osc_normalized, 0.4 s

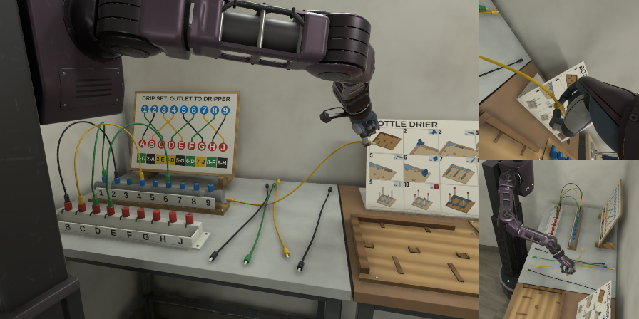R 605 -438 223, 14 -38 -91, 98 19 7, 2, tips 15 28 90, 15 48 91, 6 38 53, -8 36 47, -19 35 43. Base. Camera -285 -541 420, 84 47 -27, 49 -87 -1

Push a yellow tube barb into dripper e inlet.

[0.086, 0.104, 0.564, 0.139, -0.028, 0.001, 1.00, -0.001, -0.030, 0.014, -0.004, 0.025, 0.015, 0.000, 0.000, -0.006, 0.000, 0.007, -0.003, 0.000, 0.000, 0.000, 0.000, 0.000, 0.000]
